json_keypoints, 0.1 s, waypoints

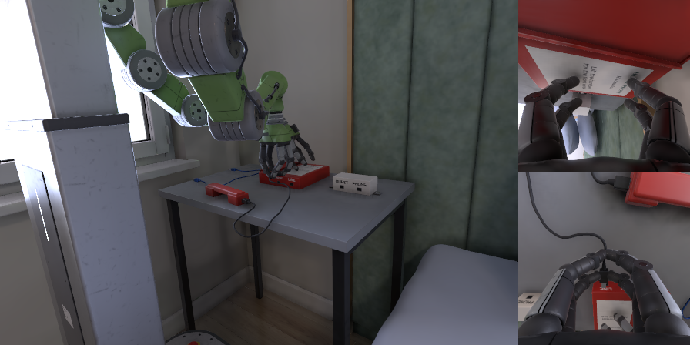R 406 -49 795, -2 -2 -100, -3 100 -1, 0, tips 19 -1 147, 18 8 147, -18 12 146, -18 -12 145. L 607 -20 787, 11 -54 -83, 98 20 0, 68, tips 18 41 147, 18 -43 146, -18 -42 147, -18 41 146. Base. Camera -278 -592 1007, 72 65 -23, 66 -75 -7
{"right": {"points": [408.5, -47.0, 914.7, 405.8, -58.8, 794.9, 405.3, -38.8, 794.6], "thumb": [18.5, -1.3, 146.5], "index": [18.4, 7.7, 147.5], "middle": [-18.4, 11.9, 145.6], "ring": [-18.4, -12.2, 145.3]}, "left": {"points": [594.2, 45.5, 886.5, 650.4, -10.7, 786.4, 563.9, -28.6, 786.8], "thumb": [18.2, 41.2, 146.9], "index": [18.4, -43.1, 146.4], "middle": [-18.4, -42.1, 146.7], "ring": [-18.4, 41.5, 146.5]}, "base": [0.0, 0.0, 0.000]}

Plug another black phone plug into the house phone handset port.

{"right": {"points": [410.7, -13.9, 914.4, 410.0, -24.2, 794.4, 408.4, -4.1, 794.4], "thumb": [18.5, 29.8, 123.4], "index": [18.4, -36.8, 112.2], "middle": [-18.4, -28.9, 117.1], "ring": [-18.4, 28.0, 116.9]}, "left": {"points": [591.3, 44.4, 877.5, 648.2, -12.7, 778.4, 562.3, -30.3, 777.9], "thumb": [18.5, 41.5, 146.3], "index": [18.4, -41.1, 147.7], "middle": [-18.4, -42.3, 146.7]}, "base": [-0.2, 0.1, 0.000]}
